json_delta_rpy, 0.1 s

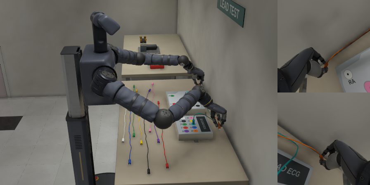R 671 -162 94, 6 -21 -98, 99 -8 8, 1, tips 14 35 124, 16 58 125, 6 44 66, -10 42 59, -21 41 53. L 674 392 92, 7 21 -98, -100 -5 -8, 1, tips 14 -35 124, 16 -58 125, 7 -44 66, -10 -41 59, -21 -41 54. Base. Camera 197 -1634 1008, 3 90 -43, 100 -4 -2

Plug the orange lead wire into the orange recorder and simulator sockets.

{"right": {"position": {"x": -9.1, "y": 2.8, "z": 9.7}, "rotation": {"roll": 6.8, "pitch": -0.6, "yaw": -0.8}, "grip": 0.00, "thumb": {"thumb_x": 0.0, "thumb_y": 1.1, "thumb_z": -0.1}, "middle": {"middle_x": 0.0, "middle_y": 0.2, "middle_z": -1.2}, "little": {"little_x": -0.5, "little_y": 1.1, "little_z": -2.1}}, "left": {"position": {"x": -9.4, "y": -20.6, "z": 10.0}, "rotation": {"roll": -7.0, "pitch": -0.2, "yaw": 0.7}, "grip": 0.00, "thumb": {"thumb_x": 0.0, "thumb_y": -1.2, "thumb_z": -1.1}, "index": {"index_x": -0.1, "index_y": 1.1, "index_z": -1.0}}}
